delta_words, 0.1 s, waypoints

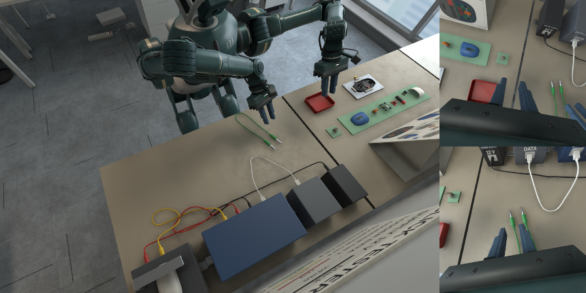R 192 713 530, 39 82 -43, -75 0 -67, 27. L 406 630 594, 19 90 -38, -90 0 -44, 27. Base. Camera 813, 0 87 49, 100 0 0

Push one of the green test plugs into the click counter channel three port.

R left 5 down 15 away 17 ccw 1 L right 0 tipaway 0 B500500500
